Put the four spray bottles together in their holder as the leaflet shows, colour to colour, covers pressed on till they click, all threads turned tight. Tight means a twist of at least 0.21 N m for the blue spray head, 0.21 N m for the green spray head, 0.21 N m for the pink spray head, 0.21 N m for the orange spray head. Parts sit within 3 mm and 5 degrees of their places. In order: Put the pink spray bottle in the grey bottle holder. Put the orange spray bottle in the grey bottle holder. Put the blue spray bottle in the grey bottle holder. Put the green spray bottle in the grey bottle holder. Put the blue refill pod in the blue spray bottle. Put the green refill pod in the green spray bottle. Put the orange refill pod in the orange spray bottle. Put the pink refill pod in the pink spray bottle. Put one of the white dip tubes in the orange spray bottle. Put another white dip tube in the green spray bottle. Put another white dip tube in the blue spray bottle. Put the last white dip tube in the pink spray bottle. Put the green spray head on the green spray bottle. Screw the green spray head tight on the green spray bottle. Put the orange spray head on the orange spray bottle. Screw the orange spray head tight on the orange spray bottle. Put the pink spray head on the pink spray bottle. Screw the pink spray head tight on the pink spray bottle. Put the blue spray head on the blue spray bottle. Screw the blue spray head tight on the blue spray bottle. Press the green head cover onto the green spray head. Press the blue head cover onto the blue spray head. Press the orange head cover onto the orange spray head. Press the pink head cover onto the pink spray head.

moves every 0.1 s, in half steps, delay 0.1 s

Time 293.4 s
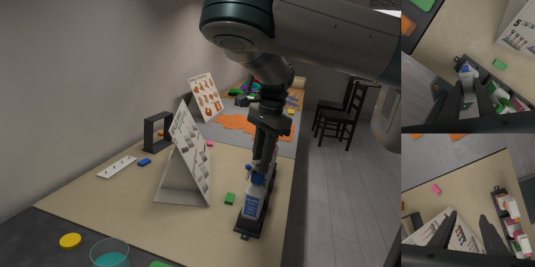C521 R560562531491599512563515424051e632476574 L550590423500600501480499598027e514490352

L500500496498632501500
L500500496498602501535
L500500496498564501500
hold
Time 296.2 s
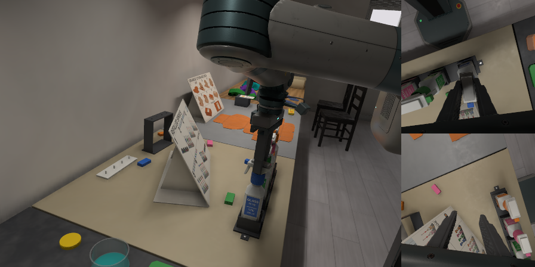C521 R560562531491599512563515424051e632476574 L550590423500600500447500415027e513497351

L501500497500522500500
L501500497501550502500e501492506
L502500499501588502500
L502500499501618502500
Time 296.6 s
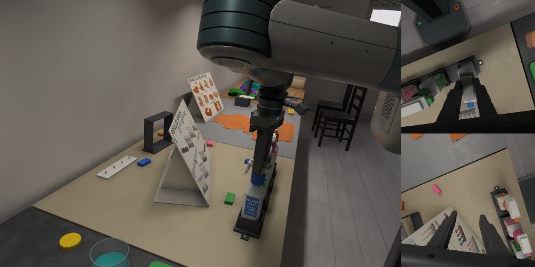C521 R560562531491599512563515424051e632476574 L550590423500600500436500423027e513496351

L501500497500640500500e501486508
L501500497500650500500
L501500497500654500500
L501500497500654500500e502486504
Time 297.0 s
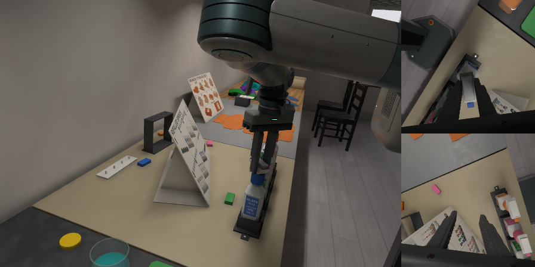C521 R560562531491599512563515424051e632475574 L550590423500600500401500484027e513494352

L503500497500654500500
L503500497500656500500e502482506
L503500497498656501500
L501500497498656501500e501484513
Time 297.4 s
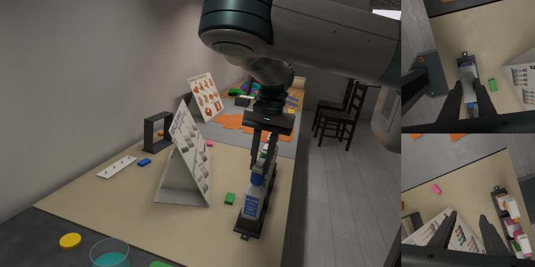C521 R560562531491599512563515424051e632476574 L550590423500600501421500561027e513492352

L501500497498656501500
L500500496498656501500e501484508
L500500496498656501500
L500500496498656501500e502484510
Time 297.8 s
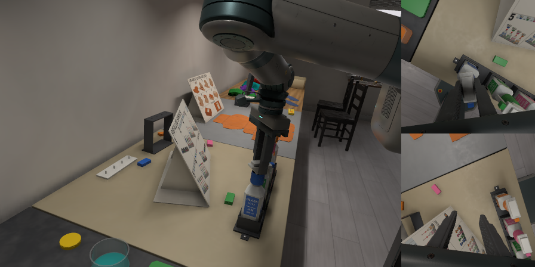C521 R560562531490599512563515424051e632476574 L550591423500600501491499600027e514490353

L500500496498656501500
L500500496498656501500e502484514
L500500496499656503500
L501500497499656503500e503482516
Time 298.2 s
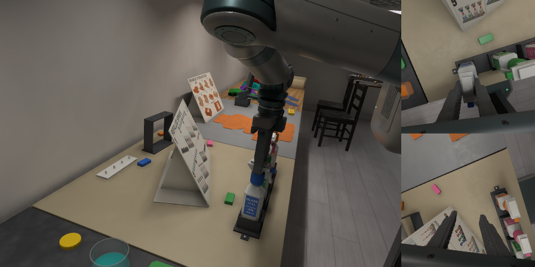C521 R560562531490599512563515424051e632476574 L550591423501600501567499574027e514488354

L501500497499656503500
L501500497499654503500e503482516
L500500496499638503500
L500500496499618503500
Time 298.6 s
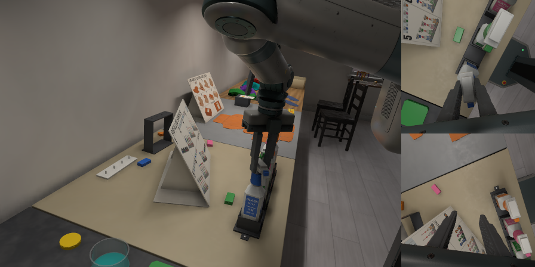C521 R560562531491599512563515424051e632476574 L550591423501600501600499502027e514485355

L500500496499582503500
hold
hold
hold
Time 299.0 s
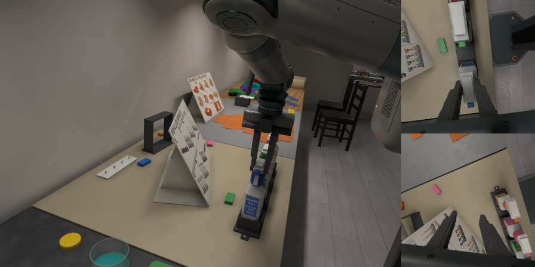C521 R560562531490599512563515424051e632476574 L550591423501600501592500461027e515485355

hold
hold
L500498496498496501500
L500498496498490501500
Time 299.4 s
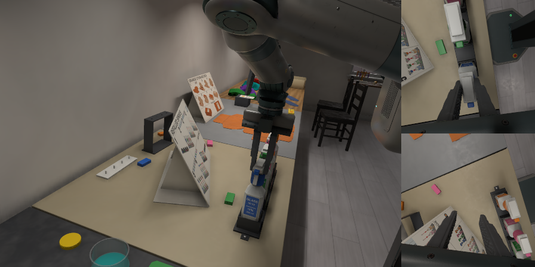C521 R560562531491599512563515424051e632476574 L550591423501600501591500459027e514485356

L500498496498488501500
L501498497498490501518
hold
hold
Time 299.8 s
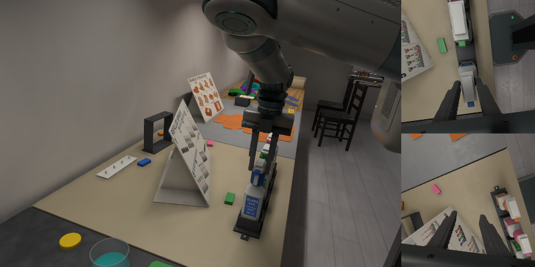C521 R560562531491599512563515424051e632476574 L550591423501600500593499464045e514485356

hold
L501494497
L501466497
L502430499501498502500e515446485
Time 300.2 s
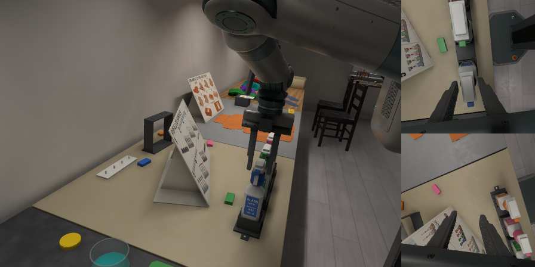C521 R560562531491599512563515424051e632476574 L550590423500600500594499465045e515484356

L500390504501482502500e526418480
L498372512500462500500e533406481
L493398525500430500500e527424497
L491444534500404500500e515452520
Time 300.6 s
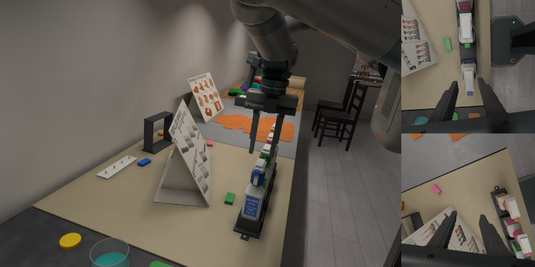C521 R560562531491599512563515424051e632476574 L549573425500600500598500480045e519471353

L487488540499386498500e504480540
L484514544500376500503e498494551
L484526544500372500500e495504554
L486532543500372500500e495506554
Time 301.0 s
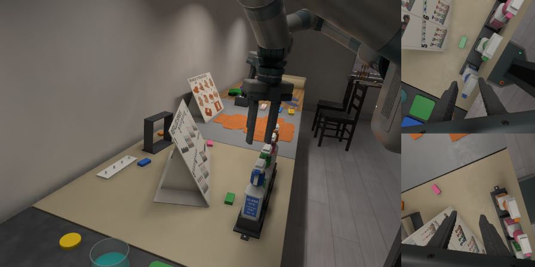C521 R560562531491599512563515424051e632476574 L547573431500600499591500541048e519468360

L486532543500372500500e495508554
L486532543500372500500e498508555
L486538543501370502500e496512556
L484544544501370502500e497518558
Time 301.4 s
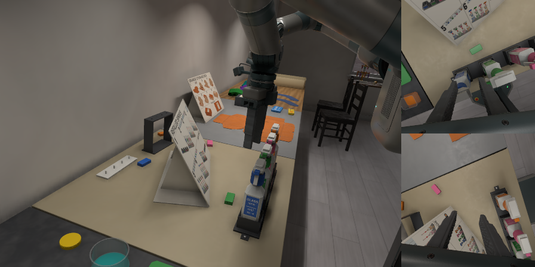C521 R560562531490599512563515424051e632476574 L544578438500600499545500589048e519469368

L484560544501372502500e494526561
L484574544503372501500e493538564
L484592544503372501500
L486610543503370501500
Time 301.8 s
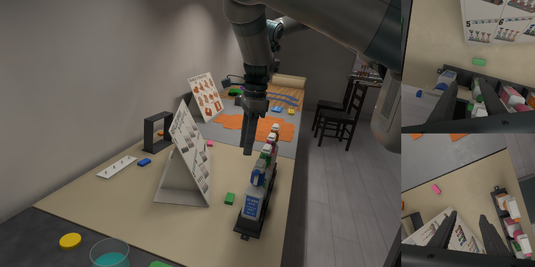C521 R560562531491599512563515424051e632476574 L542589445500600500479500598048e518474379

L486628543500370500500
L486642543500372500500e478636555
L486652539500378500500
L489654535501388502500
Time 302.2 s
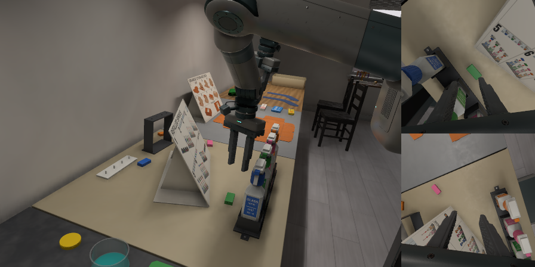C521 R560562531490599512563515424051e632476574 L539609452501600499422501563048e515491388

Re496504500 L491636525501416502500e496632530
L496612515503446503500e498624510
L499572507e497590493
L500538500
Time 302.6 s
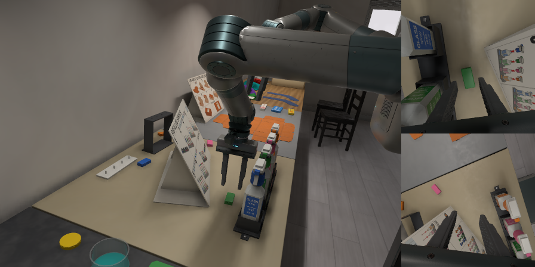C521 R560562531490599512563515424051e632476574 L538628456500600500405501530048e515510391

L501514497501496502500
L501504497
hold
hold
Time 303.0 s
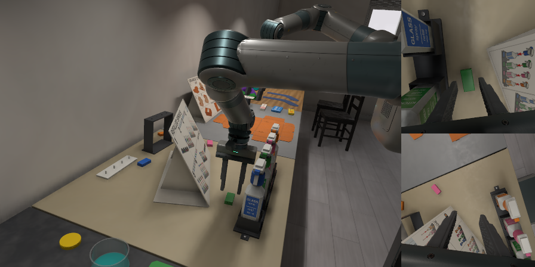C521 R560562531490599512563515424051e632476574 L538630456500600500404500529048e515513391

L501518497
L503536497502498499500
L503550497
L504550498
